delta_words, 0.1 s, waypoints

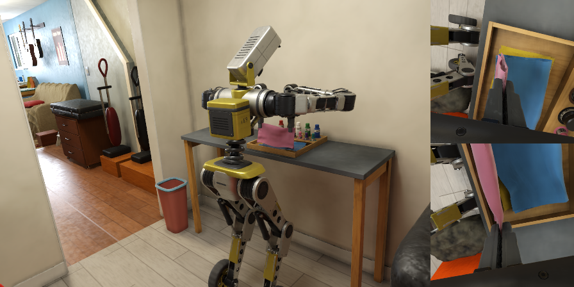R 359 462 1652, -4 100 -3, 72 5 69, 3. L 218 463 1797, -4 100 -4, 72 5 69, 3. Base. Camera 598, -3 29 96, 100 9 0

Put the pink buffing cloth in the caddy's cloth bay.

R right 10 down 18 away 9 cw 1 close 3 L right 10 down 17 away 10 cw 1 close 2 B500500500
